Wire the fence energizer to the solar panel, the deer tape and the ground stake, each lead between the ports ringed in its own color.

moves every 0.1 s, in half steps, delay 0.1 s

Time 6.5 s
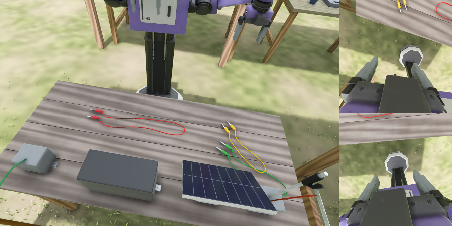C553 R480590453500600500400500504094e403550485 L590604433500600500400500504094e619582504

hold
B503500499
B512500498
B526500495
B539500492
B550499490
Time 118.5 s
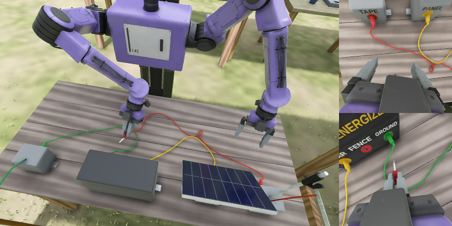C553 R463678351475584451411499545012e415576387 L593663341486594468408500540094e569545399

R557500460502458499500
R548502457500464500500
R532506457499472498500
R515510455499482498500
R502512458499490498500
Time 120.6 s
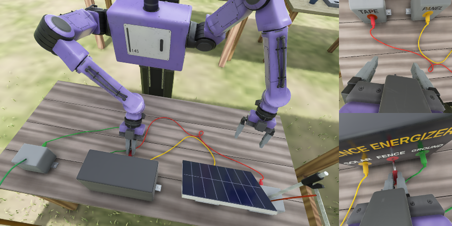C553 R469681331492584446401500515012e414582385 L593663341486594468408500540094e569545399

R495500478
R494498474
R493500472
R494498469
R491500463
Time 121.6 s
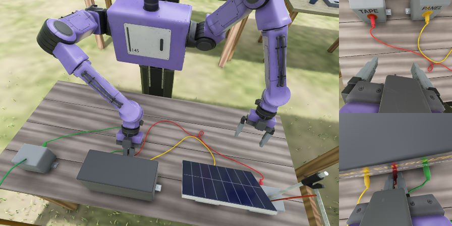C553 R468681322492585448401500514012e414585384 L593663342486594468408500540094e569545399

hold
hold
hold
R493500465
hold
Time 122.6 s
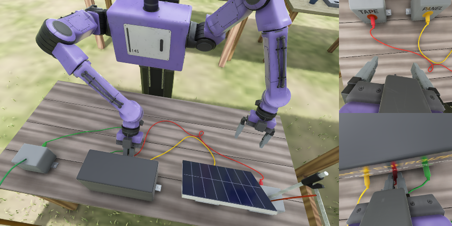C553 R468681322492584447401500515012e414584384 L593663340486594468408500540094e569545399

hold
hold
R498498501498500501518
hold
hold
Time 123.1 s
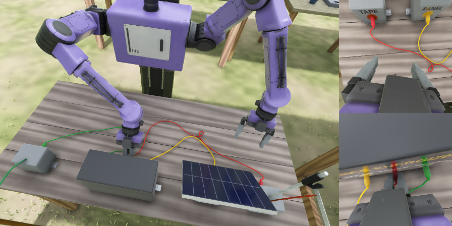C553 R468681323492584446401500515030e414584385 L593663341486594468408500540094e569545399

hold
R501496504
R502490509
R505476522e489484506
R507460538
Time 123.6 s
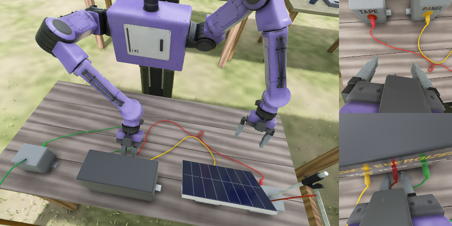C553 R468679324492584446401500515030e414582385 L593663341486594468408500540094e569545399

R509446557
R510436571
R512432580500500500540
R513432581500502500540
R511440575500502500540
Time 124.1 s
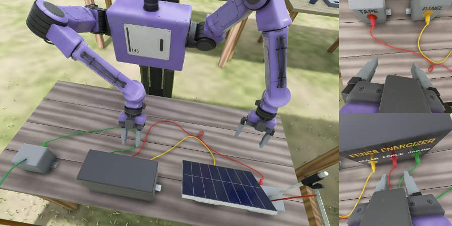C553 R470667337492584446401500514060e411573389 L593663341486594468408500540094e570545399

R510450564500500500523
R507462548
R505476532
R504486518
hold
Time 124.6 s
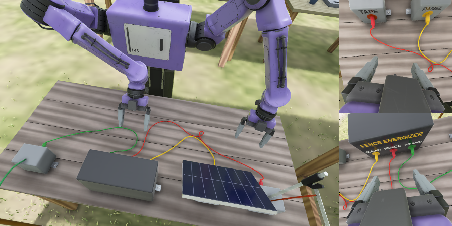C553 R472657349492583445401500515093e409564394 L593663341486594468408500540094e570545399

R500498503
hold
hold
hold
hold
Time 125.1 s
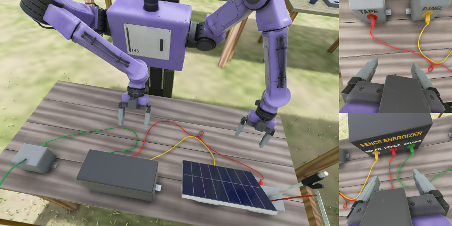C553 R472657350492584446401500515093e409564395 L593663341486594468408500540094e570545399

hold
hold
hold
hold
hold
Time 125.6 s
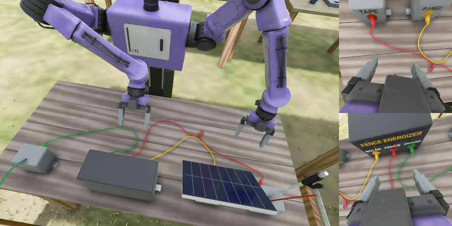C553 R472657350492584446401500515093e409564395 L593663341486594468408500540094e570545399

done
